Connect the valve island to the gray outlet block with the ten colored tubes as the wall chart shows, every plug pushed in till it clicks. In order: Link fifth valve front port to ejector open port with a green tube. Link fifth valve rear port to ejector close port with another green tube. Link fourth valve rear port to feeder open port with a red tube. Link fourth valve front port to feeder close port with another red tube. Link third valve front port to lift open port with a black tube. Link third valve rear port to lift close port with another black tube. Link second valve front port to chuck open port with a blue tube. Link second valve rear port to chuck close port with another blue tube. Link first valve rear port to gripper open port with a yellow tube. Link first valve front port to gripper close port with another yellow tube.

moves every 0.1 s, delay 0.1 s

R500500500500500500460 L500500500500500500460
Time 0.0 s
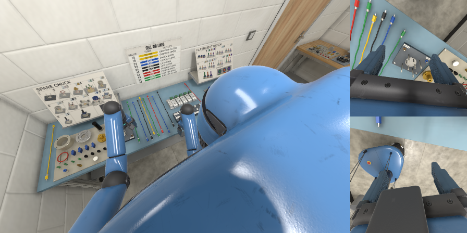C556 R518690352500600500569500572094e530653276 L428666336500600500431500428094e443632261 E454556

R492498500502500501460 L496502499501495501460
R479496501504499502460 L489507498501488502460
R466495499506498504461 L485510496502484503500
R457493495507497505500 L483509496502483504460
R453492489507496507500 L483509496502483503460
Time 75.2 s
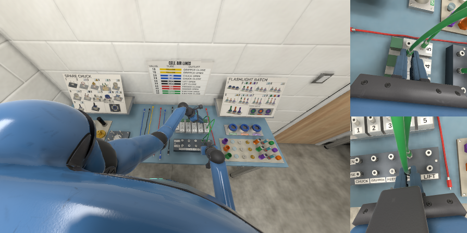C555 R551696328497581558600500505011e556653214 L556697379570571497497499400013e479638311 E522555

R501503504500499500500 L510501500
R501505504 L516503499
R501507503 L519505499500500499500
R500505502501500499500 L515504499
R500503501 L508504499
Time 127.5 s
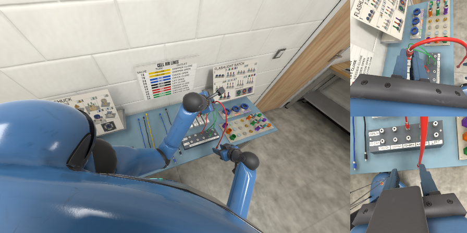C555 R566677316477582553592500540045e551653214 L551617356557562554528547416013e483645292 E522555

hold
hold
hold
hold
hold
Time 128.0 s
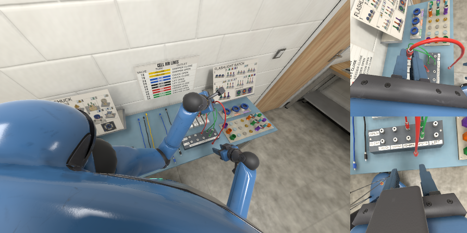C555 R566677316477582553592500540045e551653214 L551617356557562554528547416013e483645292 E522555

hold
hold
hold
hold
hold
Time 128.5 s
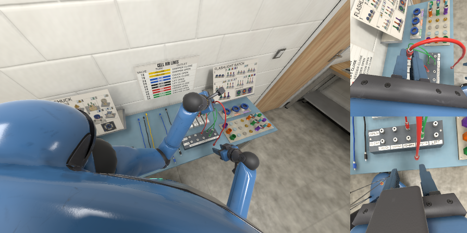C555 R566677316477582553592500540045e551653214 L551617356557562554528547416013e483645292 E522555

hold
hold
hold
hold
hold
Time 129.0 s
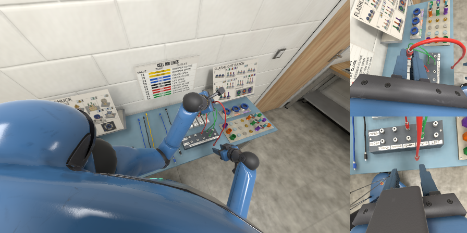C555 R566677316477582553592500540045e551653214 L551617356557562554528547416013e483645292 E522555

hold
R505511511
R509523521
R506528523
R501526521
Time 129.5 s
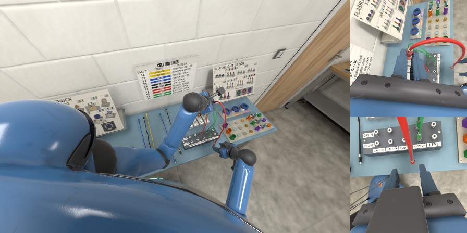C555 R569683322477582553592500540045e553653218 L551617356557562554528547416013e483645292 E522555

R499520515
R498513508500500499460 L500499499
R498506504500500499460
R498502502500500500460
R499500500500500500462
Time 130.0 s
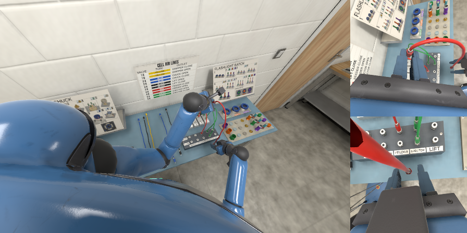C555 R568692328478582552592499540031e555653222 L551617356557562554528547416013e484645292 E522555

R500500500
hold
hold
hold
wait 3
R498500502 L497511505498501500500
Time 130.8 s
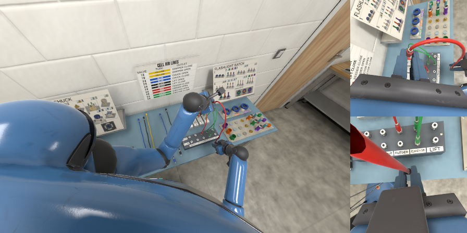C555 R568692328478582552592499540012e555653222 L551617356557562554528547416013e483645292 E522555

R496500505 L494523510495501499500
R494501506 L490533514492501498500
R493501506 L489539516491502497500
R493500507 L488542517491502497500
R493500508501500500500 L488543516491501496500
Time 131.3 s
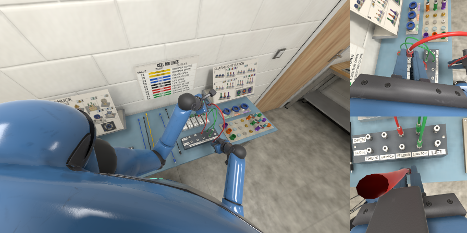C555 R565692331478582552592500540012e555653224 L547630362560566545527537411013e476647291 E522555

R493500509 L489544516491501496500
R492501509 L491544516491501496500
R491501509 L493544517492500497500
R491501510 L495544517492499497500
R492502510 L495545516492498496500
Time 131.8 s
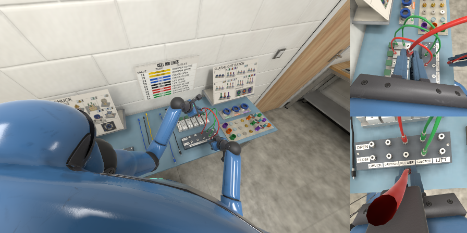C555 R561693336478582553592499540012e556653227 L542655371566568532527519406013e469649289 E522555

R493502510500500501500 L494545515493498496500
R495503509 L496545514493498497500
R496504509 L499545514493498497500
R496504508 L505543513495498497500
R497504507 L511540512497499498500
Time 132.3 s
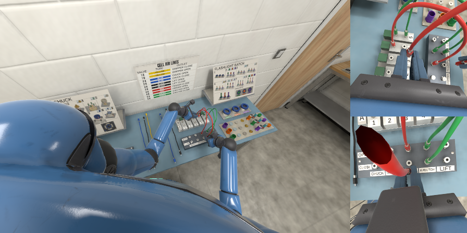C555 R558695341477582553592500540012e557653232 L540681380570568524531502405013e468648292 E522555

R497503507 L514534509499499499500
R498502506 L512526505
R499501503 L507514502
hold
hold
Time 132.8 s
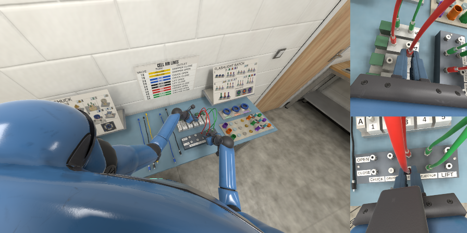C555 R556696344477582553592500540012e557653234 L546698384571567524533499406012e471646298 E522555

hold
hold
hold
R499501502 L504500501
R498503503 L509501503
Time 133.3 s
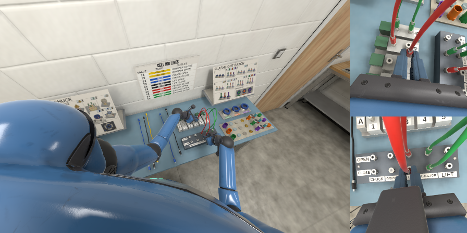C555 R556696344477582553592500540012e557653234 L546697384571567524533499405012e471646298 E522555

R498505504 L514503505
R499506503 L517504506500501500500
R500505502 L514504505
R500503501 L509504503
L504504501
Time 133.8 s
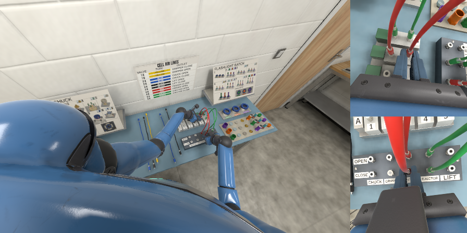C555 R555699346477582553592500540012e557653236 L553700386571567523532499405012e475643303 E522555

R499501499 L501503500
R500503499 L500504500
R500505500 L500506500
R500507500 L500507500
R500509501 L500509500
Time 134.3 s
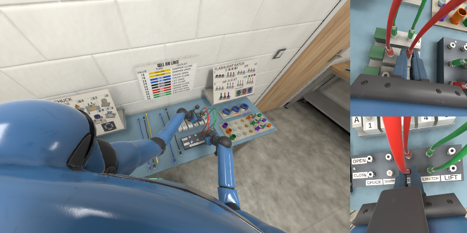C555 R556701346477581553592500540012e558653236 L554702387571566523532499405012e477642306 E522555

R499511502499500500500 L500511500
R499513502 L501513500
R499513502 L501513500
hold
hold
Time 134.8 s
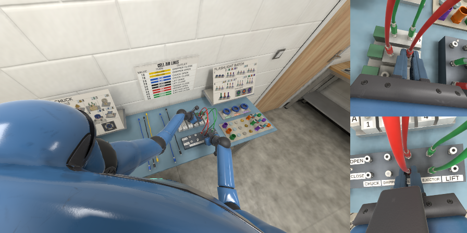C555 R556703348477581554592499540012e558653238 L555704388572565524532500405013e477641307 E522555

R500503500499500500500 L501503500499500501500
R500499500500500500500 L500499500500500500500
R500498500 L500498500
hold
hold
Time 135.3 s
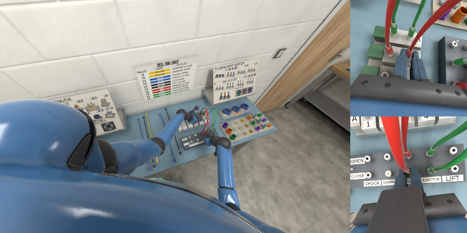C555 R555702346477581554592500540012e557653235 L554703386572566523532499405012e476642304 E522555

R500499500 L500499500
R500500500500500500514 L501500500500501499514
hold
L500500500500500500500
hold
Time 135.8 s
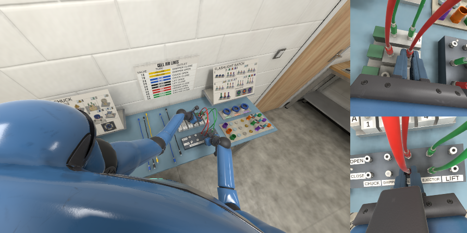C555 R556703346477581554592499540017e557653236 L554704387572565523531499405012e477641306 E522555

hold
hold
R500499498 L499499499
R502493495 L493494497
R504485490 L487488496
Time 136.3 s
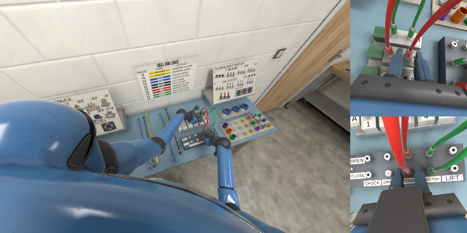C555 R555702346477581554592499540026e557653235 L554703387572565523531499405026e476641305 E522555

R506479485 L482483494
R508475481500500500519 L477481492501501501500
R515474476499500500500 L470485494503504505500
R524477472 L466491496506507509500
R535480476 L466498499508509511500
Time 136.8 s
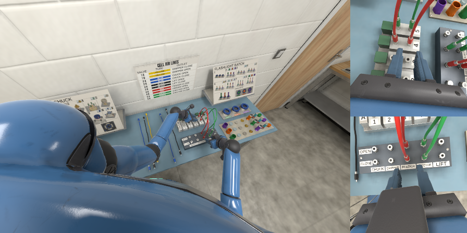C555 R562689336477581554592499540043e557653229 L541695384569568523528504404026e470646298 E522555

R542481483 L467504501509510513500
R545482486 L468506503509510513500
R544483486499500500500 L468506502508510513500
R537485487 L468505502508510514500
R528488490 L467504502508510514500
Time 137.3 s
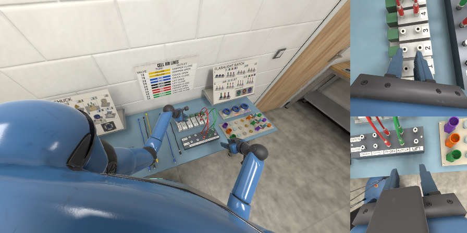C555 R584679326477581553592500540045e557653228 L522697384556580524506525403026e465648294 E522555

R516493494 L467504502508509513500
L466504502509509513500
L467504501508509514500
L467502502508509514500
L467502503508509514500
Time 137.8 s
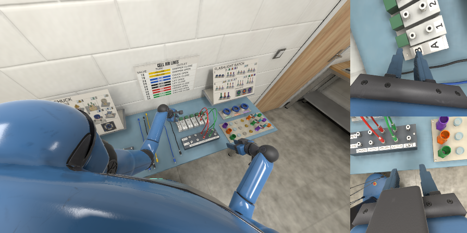C555 R590677324477582553592500540045e560653231 L504699385538588529480538410026e462649291 E522555

L466502502508509514500
L466501502508509514500
L466502502507509514500
L466501503507509514500
L467501503506509514500
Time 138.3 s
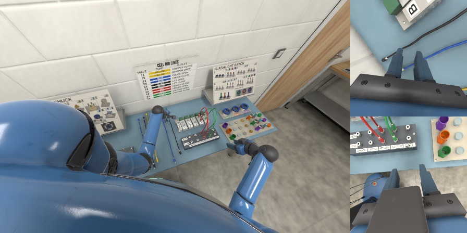C555 R590677324477582553592500540045e559653231 L484700387520591537454542422026e459651287 E522555

L467501502506509515500
L467500502506509515500
L466499502506509515500
L467499502506509515500
L467498501507509514500
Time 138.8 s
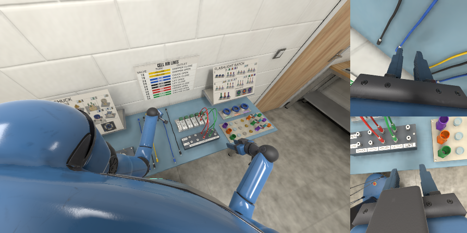C555 R590677324477582553592500540045e559653230 L466700388502589545430533437026e457652282 E522555

L468497501507510514500
L468496500506510515500
L468496501506509515500
L469497501507509515500
R500500500 L469498503507509515500
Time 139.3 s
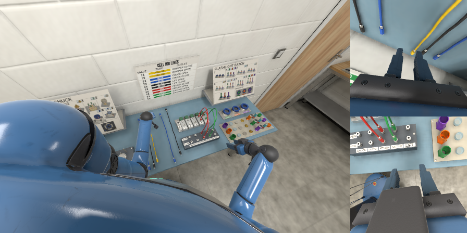C555 R590677324477582553592500540045e559653231 L448698388488581557412518455026e456653276 E522555

L468503508506508515500
L469508513506507514500
L476514517504505509500
L485518518502502505500
L493512512
